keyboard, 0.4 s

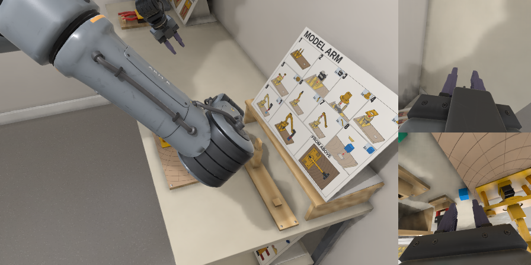R 41 723 731, -2 82 57, -100 0 -4, 37. L -85 634 1106, 45 88 17, -75 47 -46, 34. Base. Camera 793, 0 71 70, 100 -1 0

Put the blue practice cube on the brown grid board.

R> f26 w18
